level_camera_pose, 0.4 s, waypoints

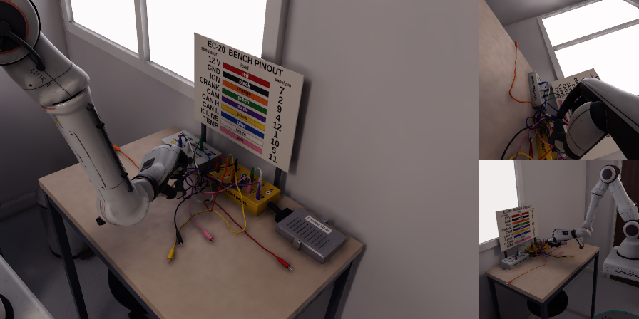R -111 663 848, 53 68 50, -22 -46 86, 0, tips 25 54 154, 26 78 156, 9 64 88, -15 61 79, -31 60 71. Base. Camera 778, 4 57 82, 100 -6 0
R472666462553568550478454586000t500500500i500500500m500500500r500500500l500500500 B500500500

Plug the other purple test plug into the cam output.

R480660480584546529482473595000t504525486i505478486l501500500
